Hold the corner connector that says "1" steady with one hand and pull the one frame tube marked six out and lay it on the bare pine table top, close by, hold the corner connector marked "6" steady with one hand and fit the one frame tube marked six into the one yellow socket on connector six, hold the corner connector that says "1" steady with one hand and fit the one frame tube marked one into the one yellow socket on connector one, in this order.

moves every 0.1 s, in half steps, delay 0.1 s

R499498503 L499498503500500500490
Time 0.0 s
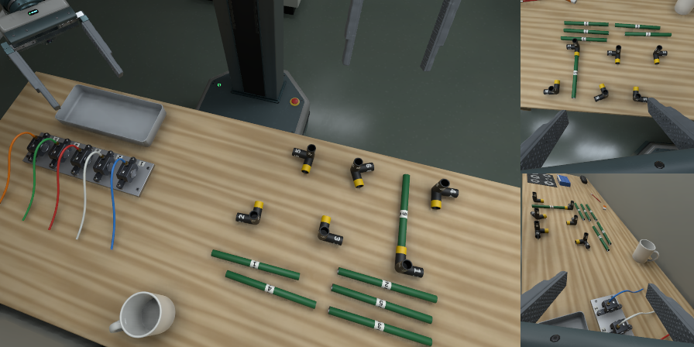C566 R406628358552553433429483432128e334651452 L549617355490589455401494511128e620549440

R508500502500502500500 L501502494500496500500
R526500500503506501500 L504508481499490498490
R558504498507510500500 L508522454499480498500
R592506494512516500500 L513536425498470497490
R608506493512520500500 L513544410498466497500
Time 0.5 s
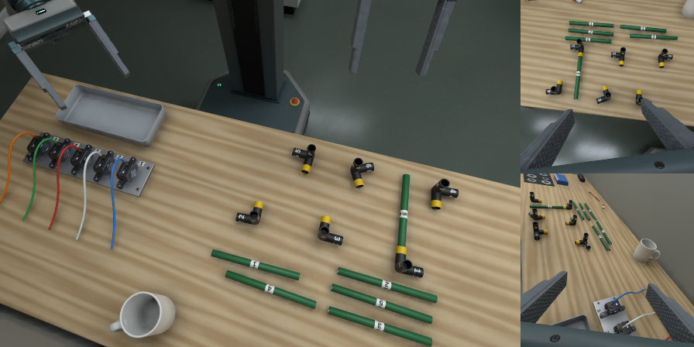C566 R413629358549555432426485435128e339652445 L550619349494589454400495503098e620553432

R607506494512520500500 L514542412498466497500
R593504496510518501500 L514536424496468498500
R585504499509516499500 L516532430496468498490e476696398
R595504499510518501500e593494419 L516538422496464498500e455700396
R616508498513520498500e590470404 L517546405495458496490e433688388
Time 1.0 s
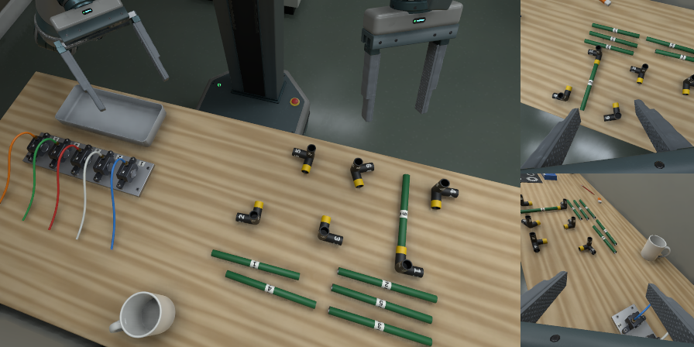C566 R433630356540560431418490444128e357654429 L554628333506588453402496481088e618584412

R633512494514524500500e583442390 L516556389497454495500
R640522491516526499500e581422387 L514564380496450493490
R641530493516528499500e583412390 L516568382496450493500
R642536497516526499500e590408397 L516570386496448493489
R640540498517526501500e600406405 L518574390496448493500
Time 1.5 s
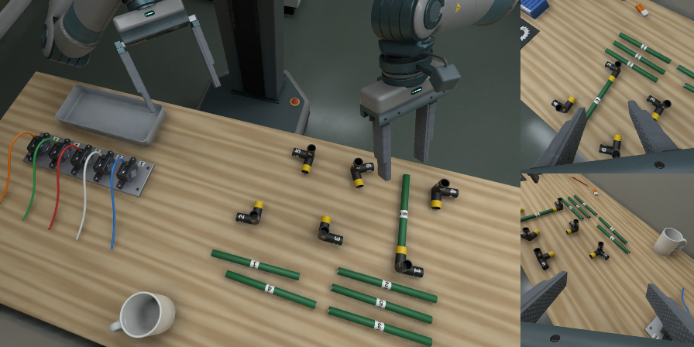C566 R460635354528567431409496459128e374641407 L557641310523587457413498450057e602611391

R640544498517526501500e610404413 L517576391494448492490
R638544495517526501500e619400422 L518578390494448492500
R634544496516526499500e619400433 L517578391494450492495
R613536497513522498500e603408449 L516576394494450494500
R587528500511516498500e582426465 L515572399494454494500
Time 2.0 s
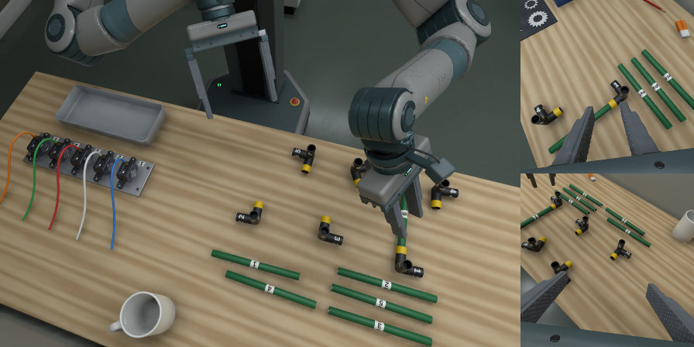C566 R487644353515574435403498476128e397621392 L561657288540586468436500423042e582623377

R554516502508510497500e551450479 L511560416494460494500
L508542435496470493500
L505522461
L503506479495492496500
hold
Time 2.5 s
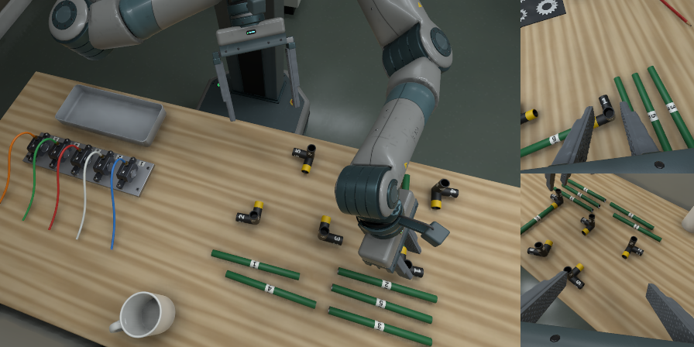C566 R494646353513577437402500480128e403615390 L563667276548584475453501412042e567625368

L502496499497500499500
hold
hold
hold
hold
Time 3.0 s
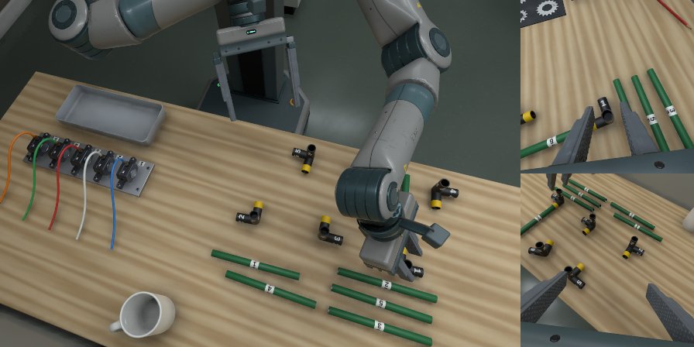C566 R494646353513577437402500480128e403615390 L563667275548584475453500412042e567625368

R499496506 L498494504
L498492504
R498496504
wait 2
R498498504
hold
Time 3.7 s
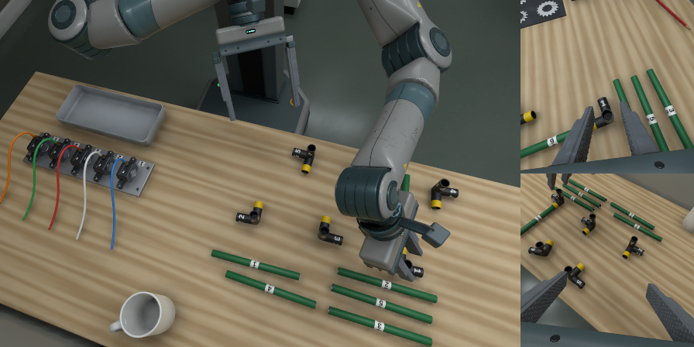C566 R494646353513577437402500480128e403615390 L563666275548584474453500412042e567624368

L498498504
L498506504
L498516504500498500500
L498532504
L501544504
L502548503
L504544502
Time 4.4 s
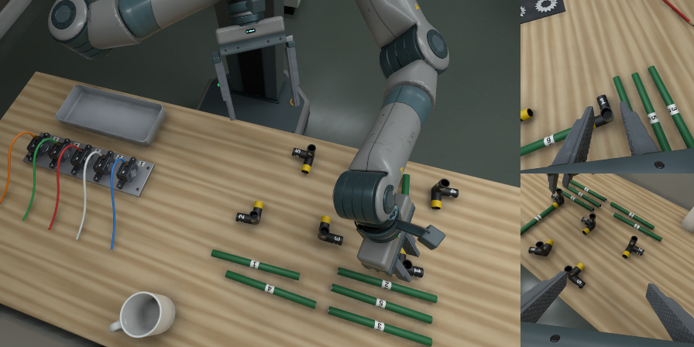C566 R494646353513577437402500480128e403615390 L563671275548584475454500411042e567627369

L503530501
L503520501
hold
hold
hold
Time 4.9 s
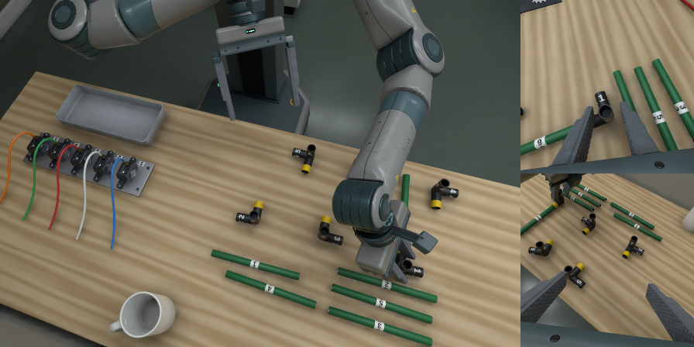C566 R494646353513577437402500480128e403615390 L564677275548584475454500411042e566629370

L499498503500500500460
L499496503500500500460
L499496503500500500476
hold
hold
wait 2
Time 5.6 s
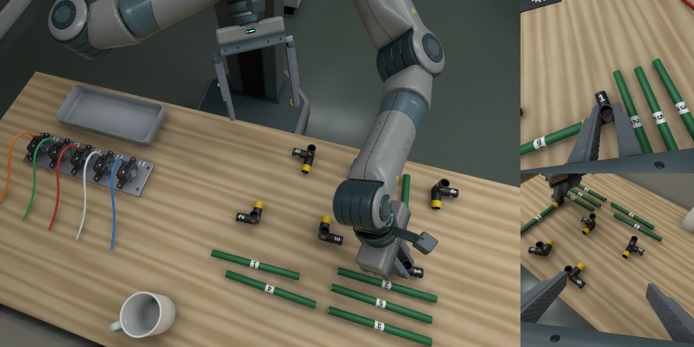C566 R494646353513577437402500480128e403615390 L564677275548584475454500411020e566629370

hold
L498498504
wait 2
L498494504
L498482504
L499466503
L498436504500498500500
L491412508500494500500
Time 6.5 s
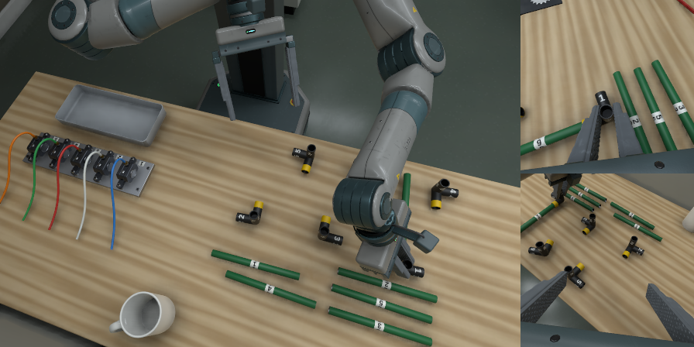C566 R494646353513577437402500480128e403615390 L564674275548584475454500411020e567627369

L470404520500488500500
L448412530500484500500
L428436540500482500500
L419458544501482497500e456492476
L410474545502484499500e473466474
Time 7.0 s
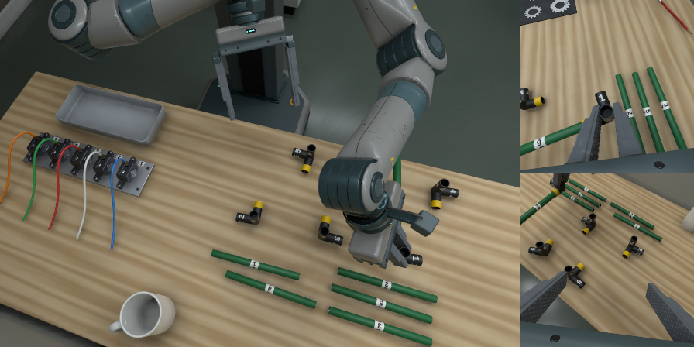C566 R494646353513577437402500480128e403615390 L554659280550584479462499407020e563624365

L405482548502484499500e488432467
L401484553500482500500e492408462
L395490559501480502500e484402461
L384496564501478502500e462406458
L373504569504476502500e444418458
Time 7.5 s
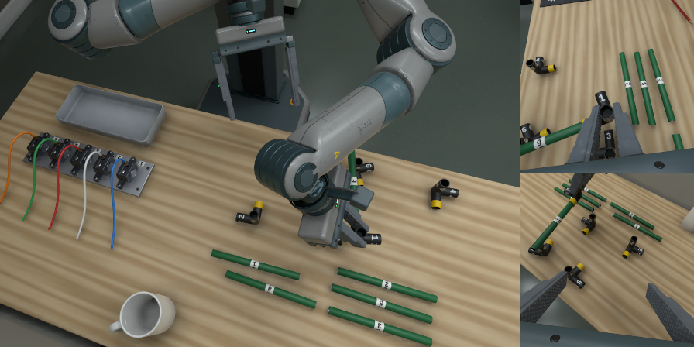C566 R494646353513577437402500480128e403615390 L534657290553583484473499404020e560609359

L365508572503476501500e425432459
R498504501500500500460 L367516571503476501500e415446462
R501520497500500500460e492488496 L380528565501476502500e413462469
R503546493500500500460e488476493 L404546554501476502500e421474475
R503578486500500500460e484474494 L434568539501480502500e436486482
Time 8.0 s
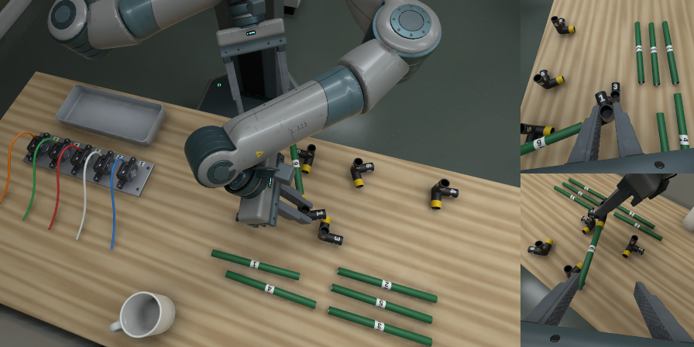C566 R494649353513577437402500480070e403614389 L510661302554584494489500401020e545598351

R503596483500500500460e488498500 L463580524501484502500e451492487
R501592483500500500481 L482580512e464498493
R502570489 L493566507e475498495
R499540496 L498546504e483496497
R500518500 L498526504e489494498
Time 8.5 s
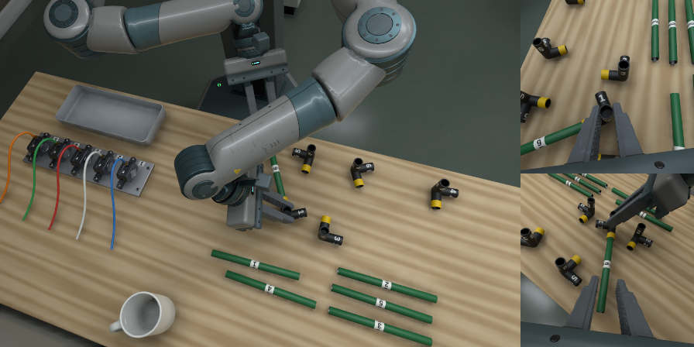C566 R495665349513577437402500480029e402615390 L506676304555584498496500400020e539597350

hold
hold
L499498503
hold
L499498503
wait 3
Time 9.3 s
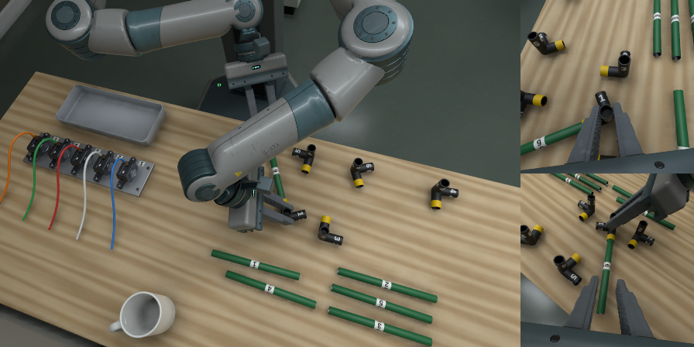C566 R495666349513577437402500480029e402616390 L505677305554584498496500400020e538596350

L499498503
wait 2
R498510501
R499524498
R499550496
R502568492
R502576492500502500500
R502572492
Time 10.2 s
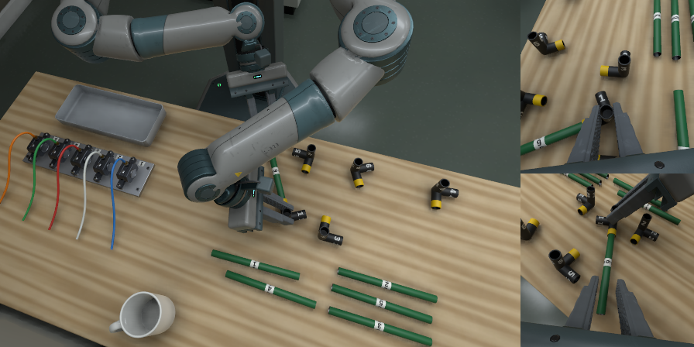C566 R495675348513577437402500480029e402621392 L505677305554584498496500400020e538596350

R501554494
R501536497
hold
hold
hold
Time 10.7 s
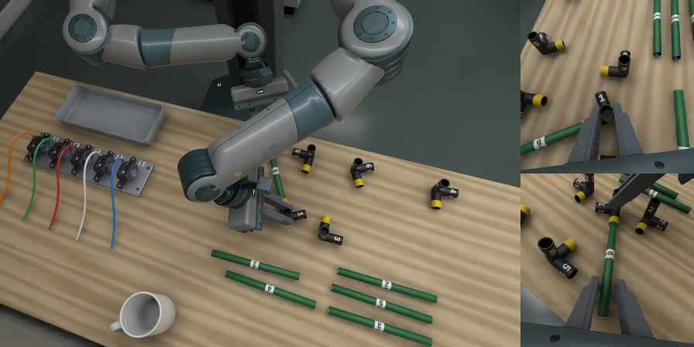C566 R496683347512577437402500481029e403625393 L505677305554584498496500400020e538596350

R498500501500500500471
hold
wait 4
R498498504 L498502501499500498500
L499506498497500499500
R497498509503500501500 L499508496494500499500
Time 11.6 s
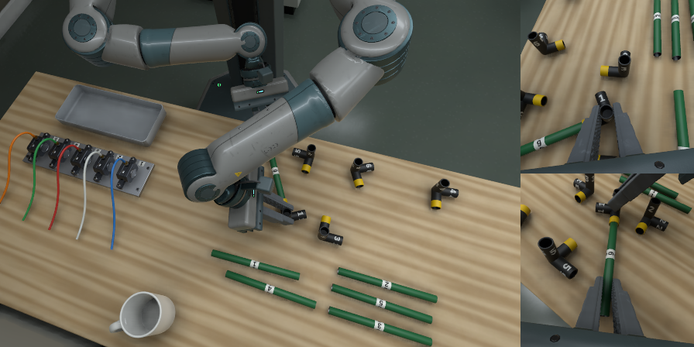C566 R496683347513577437402500481015e403625394 L505677305554584498496500400020e538596350

R498498511 L500510493492502498500
R496500512
R498500511 L502510492
hold
hold
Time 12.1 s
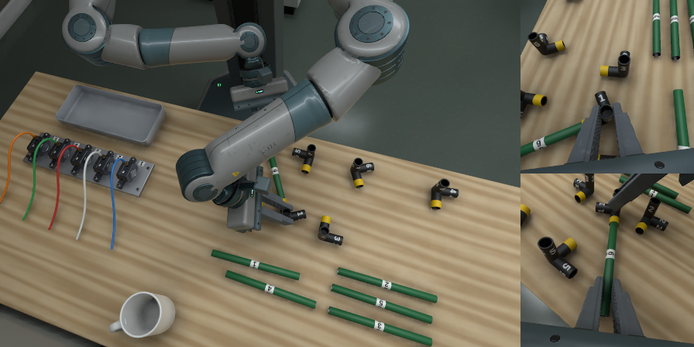C566 R495683347513577437402500480015e402626394 L505677305555583498496500400020e537596349

R497498514
R497496517 L503510491491500501500
R497496521
R497496524
R496496527
R496496527
R496498527
R496498527
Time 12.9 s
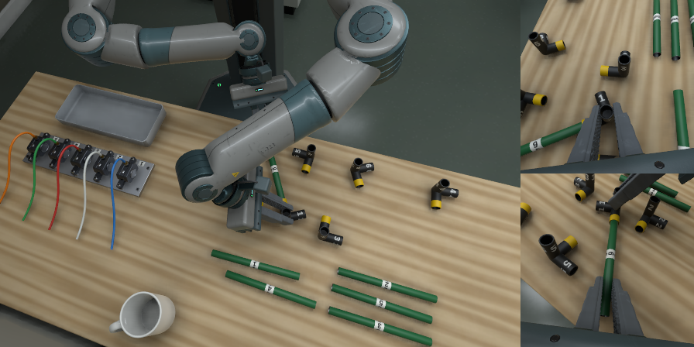C566 R495682349513577437402500480015e402626394 L505677305555583498496500400020e537596349

R497498524 L503508493494500502500
R497498521 L502508496496500501500
R496498519500500500500e494496499 L501506502498500501500
R496498519497500499500 L501502504498500501500
R495498515 L502502506501500502500
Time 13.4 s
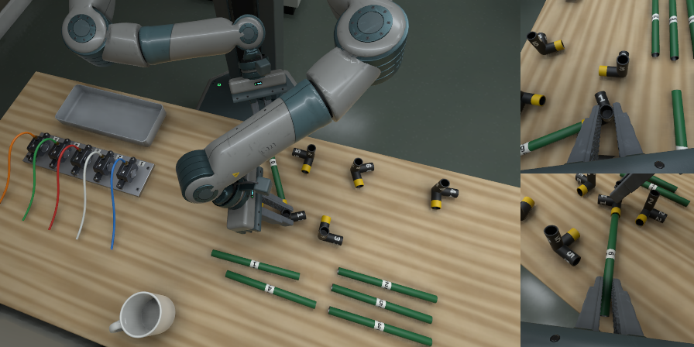C566 R494682353512577438402500481015e401626394 L505677304555583497496499400020e537596349

hold
hold
L501502504500500500500
L501502504
hold
R496498505
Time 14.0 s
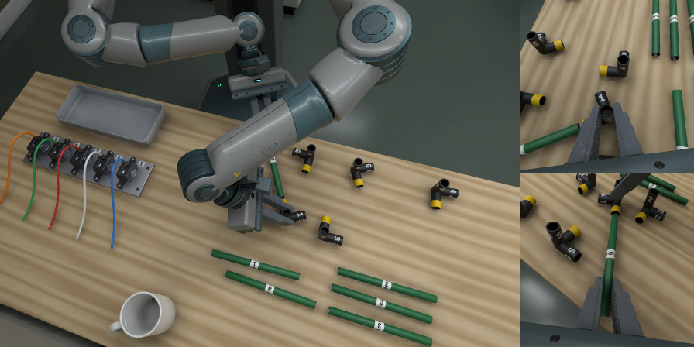C566 R494682355512577437402500481015e401626394 L505677304554584497496499400020e538596350

R493498512503498501500 L501500504
R493498514
R494496513 L499498506
L501498504500498500516
hold
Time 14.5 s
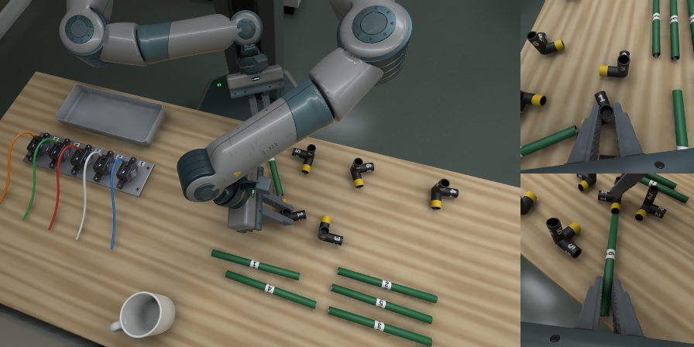C566 R493682356513578438402500480015e400626394 L505677304554584497496499400028e538596350

hold
L499496503500500500500
R499492503 L498488504
R499480503 L495476503
R498456501500498500500 L499454506e499468496
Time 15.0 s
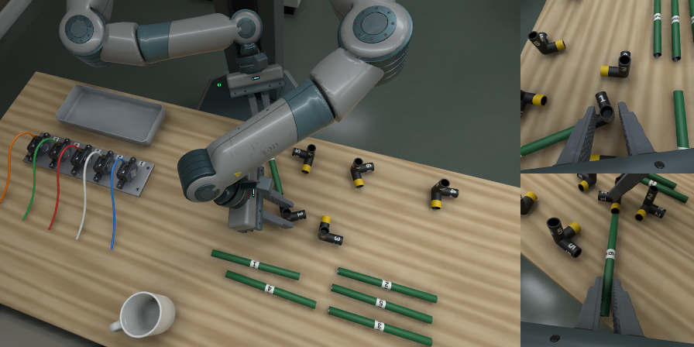C566 R493682357513578438402500480015e400626394 L505677305554584498496500400036e538596350

R498430501500492500500 L507428510500498500500e509436496
R493414493500484500500e490468488 L528410517500496500500e529416500
R483412478500472500500e440432482 L560402525500492500500e553402508
R471426457500462500500e417426487 L590406534502490499503e579408522
R464446435499456498500e399422492 L610410540502490499500e594406529
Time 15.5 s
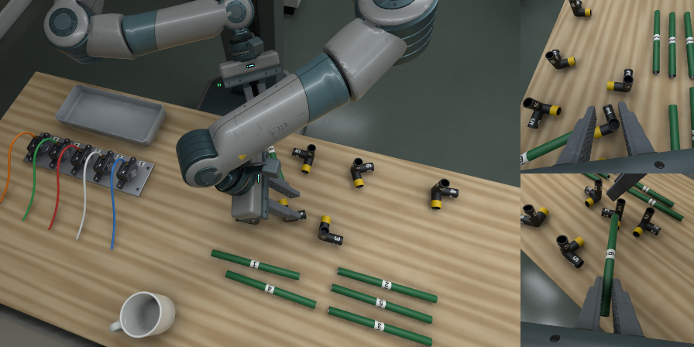C566 R491667353520578440405499468015e393616391 L512661307554584499499499400039e546580350

R480468422499452498500 L620420543502490499500e605424539
R509482415499452498500 L623428546502490499500e609444545
R544492414499450498500 L627450548503488501500e613468552
R575498414499450498500 L632478547503488501500
R594502417499450498500 L632512547502490499503
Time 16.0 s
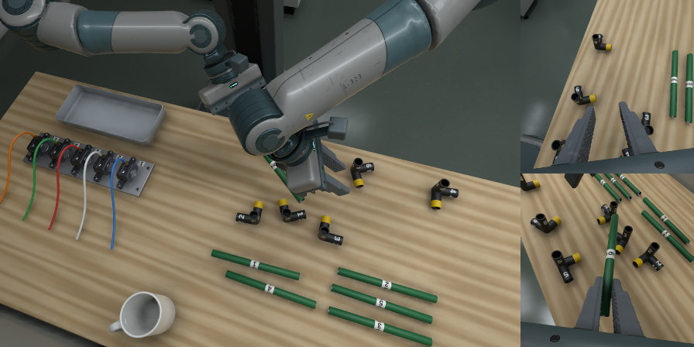C566 R494664337538578451421500439015e386606389 L537649316554584503506500400039e568569360

R602506418499452498500 L631538546500490500500
R595514426499452498500 L628554545499490498500
R582528439498454497500 L625558544500490500500
R561546458498458497500 L607554539502492499500e569528550
R538566477498464497500 L584542533502494499500e550516539
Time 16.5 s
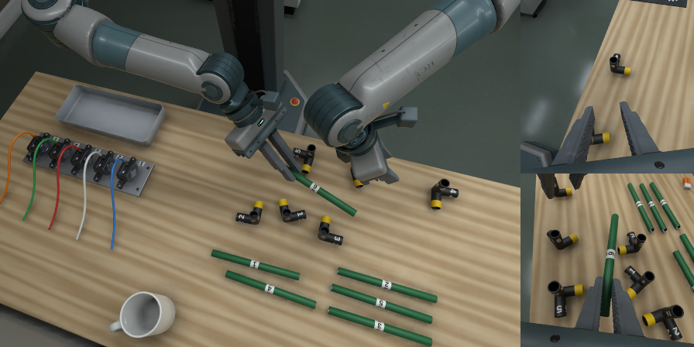C566 R512668323552578466445500417015e402605387 L562658324554584506512500401042e588575372

R519576492497474499500 L556528523e531514525
R506574501 L529512512499498498500e516508513
R501558504 L512504507
R498540504
R498522504
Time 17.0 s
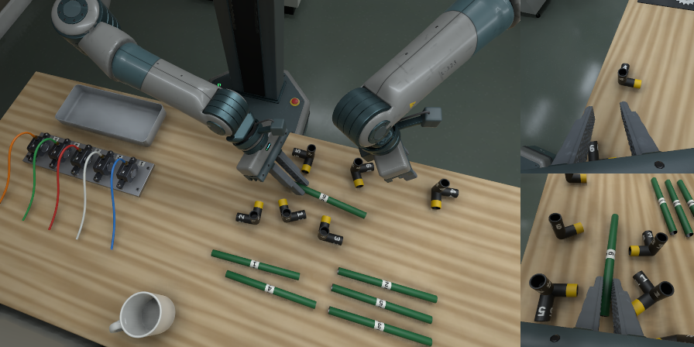C566 R514681322556578471454500411015e407613389 L569662326554584507514500401042e592576375

hold
R501502504500500500512
hold
hold
L499496503
hold
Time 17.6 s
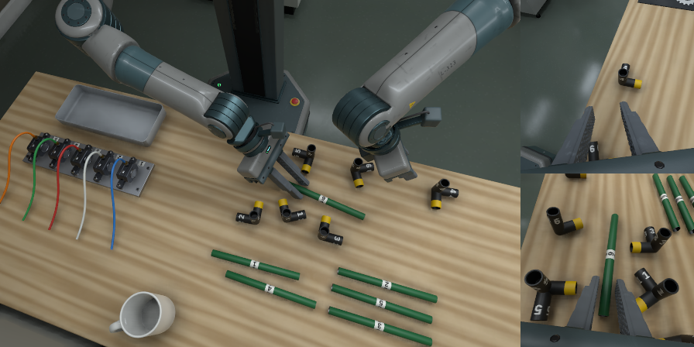C566 R514683321556578471454500411026e407614389 L569662326554584507514500401042e592576375

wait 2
R498486504
R494470506499500498500
R493438507498500494500
R493414504494500487503
R508406497488500479500
R527418490486500471500
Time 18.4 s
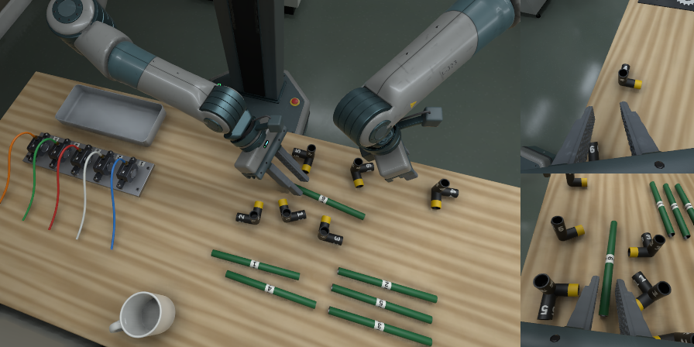C566 R513674322559575470454500411030e402610388 L569662326554584508514500401042e592576375

R538444482486500471500
R543468481489498476500
R532486486492500484500
hold
hold
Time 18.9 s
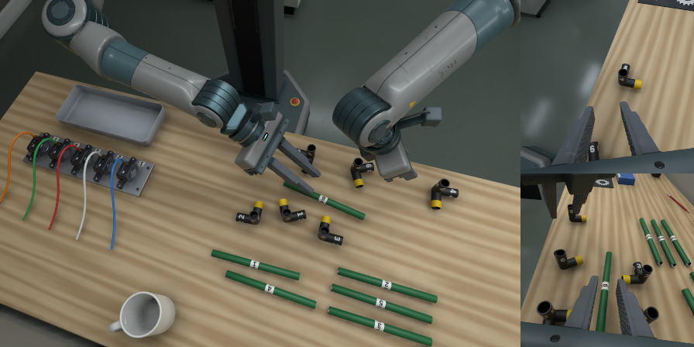C566 R520665318570563465455500411030e402614389 L569662326554584507514500401042e592576375

hold
hold
R499498503
R501504502
R503516501
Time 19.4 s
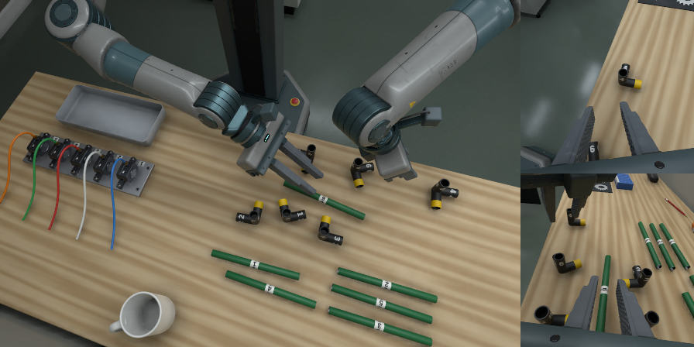C566 R521665318570562464454500411030e402614389 L569662326554584507514500401042e592576375

R507534500
R512558497
R514570496
R516574495
R512562497
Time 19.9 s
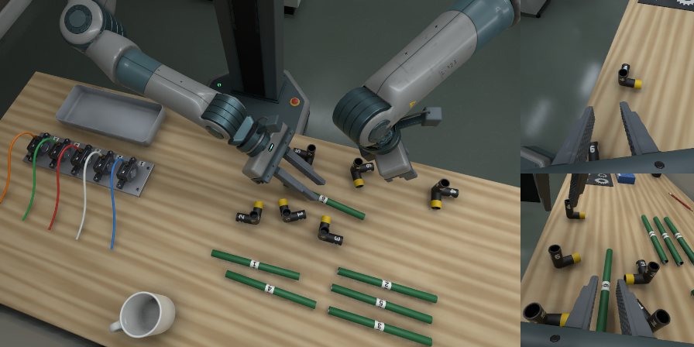C566 R523676317570562464454500411030e408621392 L569662326554584507514500401042e592576375

R508546497
R503526501
R501512502
hold
hold
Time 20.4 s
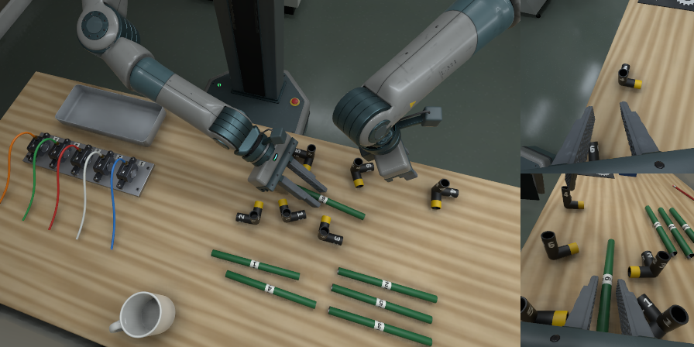C566 R524682316570561464454500411030e411624393 L569662326554584507514500401042e592576375

hold
R499498503500500500470
hold
hold
hold
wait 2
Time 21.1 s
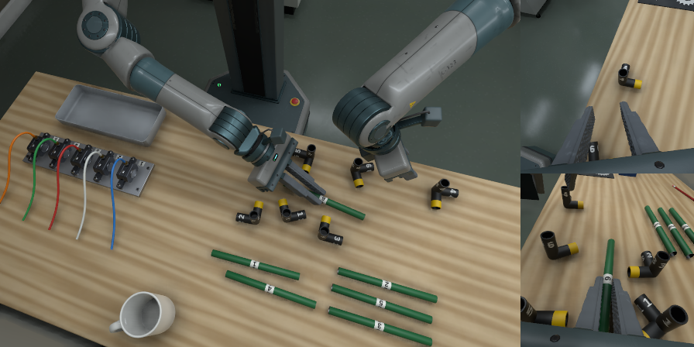C566 R524682316570561464454500411015e411624393 L569662326554584507514500401042e592576375

R501484504 L486498507499500503500
R499466506 L469500511500500507500
R496432505 L442502521497500514500
R489406509500502500500 L419506530498500518500
R468402524500506500500 L402510533495500522500
R445412541500510500500 L399516536497500524500e484500487
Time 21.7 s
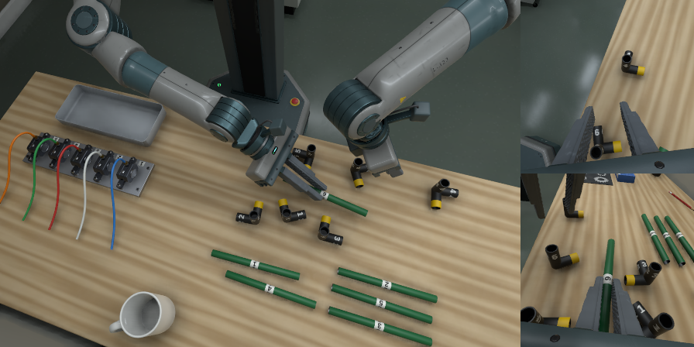C566 R523671317570562463453500412015e406617390 L558663330547588506514500401042e591577375

R415436561500512500500e384472498 L414516530497500521500e487502484
R395456577500512500500 L434512524499500517500
R380470587500512500500 L459506515
R374478593502512499500
R374484593502512499500e364526549
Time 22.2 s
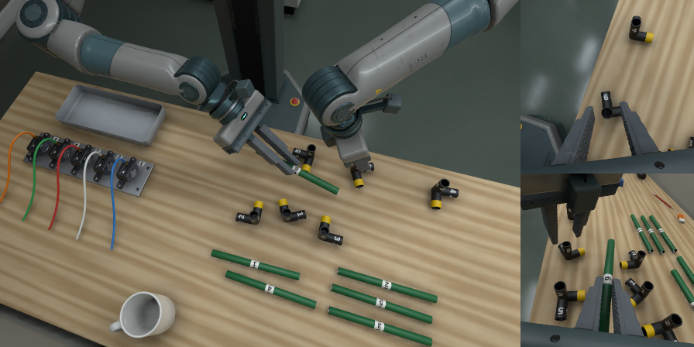C566 R503661330566562457446499416015e381616393 L546666334538593505514500401042e589577373

R374488593502512499500e369524555
R373498591500512500500e374528564
R373506594500512500500e377530572
R373512594500512500500
R373516594500512500500
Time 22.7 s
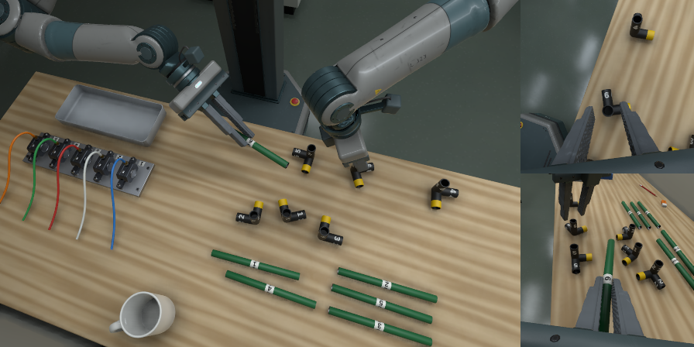C566 R479661348562561451438500421015e356622406 L546666334537593505514500401042e590577373

R375518590501512502500e391530593
R380518587501512502500e397520594
R401514572e415512582
R425512557502506499500e436506566
R455508534
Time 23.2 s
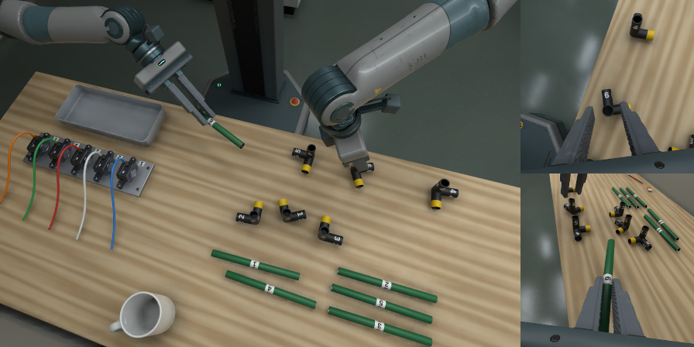C566 R457664363558562447433500426015e337627423 L546666334537593505514500401042e590577373

hold
hold
hold
hold
R498498504
hold
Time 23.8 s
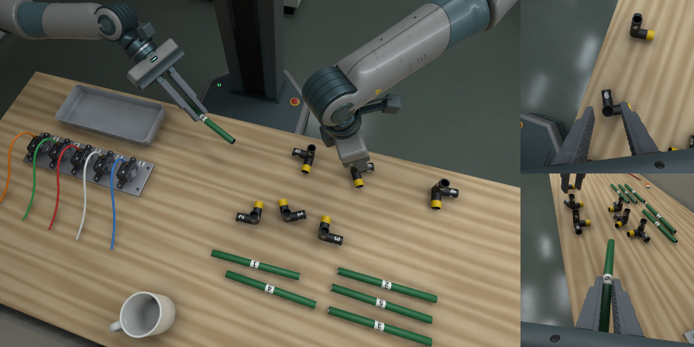C566 R454664365558562447433500426015e334627425 L546666334537593505514500401042e590577373

L498498504
L499506503
L499516503
L502532503
L502544503
L505548504
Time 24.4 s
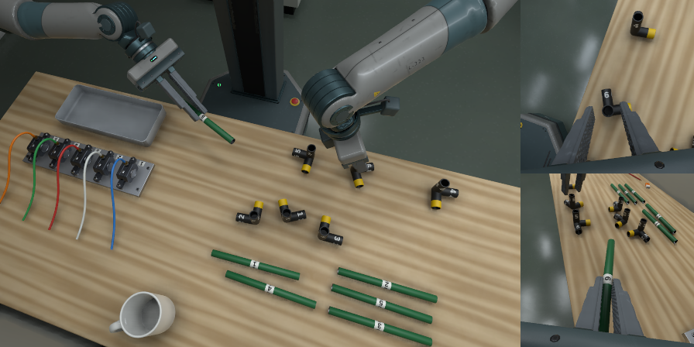C566 R454664365558562447433500426015e334627425 L546669334537593506514500401042e589579373

L504544502
L502532503
L501520504498500501500
L499510503
hold
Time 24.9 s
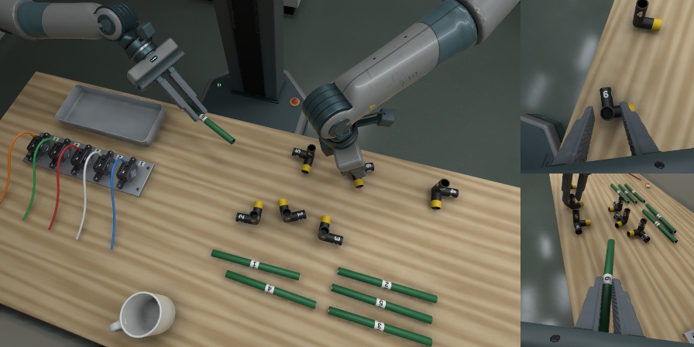C566 R454664365558562447433500426015e334627425 L547677334537593505514500401042e589582372

hold
hold
L499498503500500500460
L499496503500500500460
L499496503500500500473
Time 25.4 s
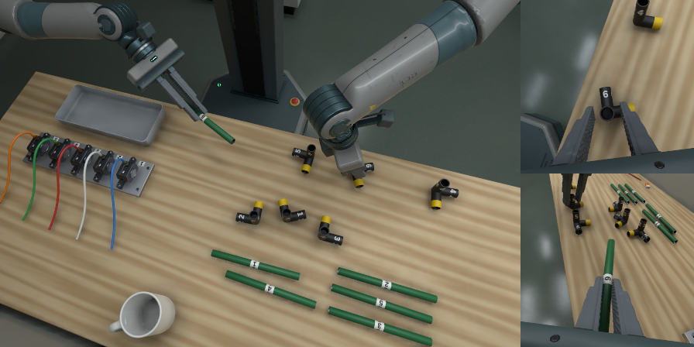C566 R454664365558562447433500426015e334627425 L547678334537593505514500401020e589582372

hold
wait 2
R498508501 L499484503
R498520501 L499468503
R499542503 L498446501500506500500
R499558503498502501500 L498428501499514498500e507470507
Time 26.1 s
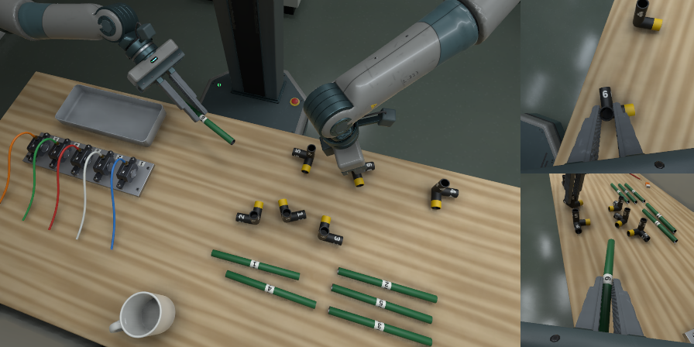C566 R454666364558562447433500426015e334629426 L547675334537593505514500401020e590581373

R499570506 L497424499499526498500e508468509
R499572503 L497428499499536498500e509470511
R498560504 L490442499502544499500e508476509
R499544503500500500500 L480454499502548499500
R499524503 L464468500500552500500
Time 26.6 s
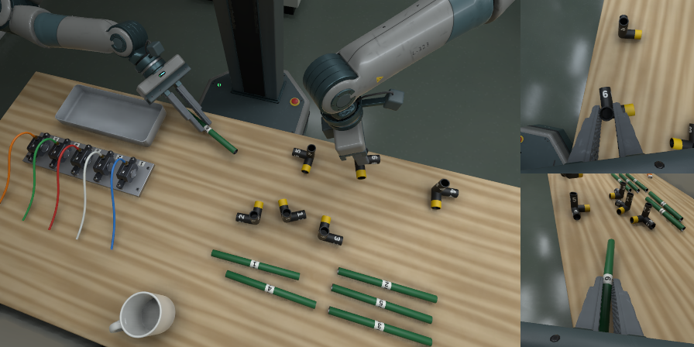C566 R454679365558562446432500427015e336637431 L546662333537593497493500400020e592575376

L451480501500552500500
L443486501500554500500
L440488504500552500500
L440490504500552500500
L438490505500552500500
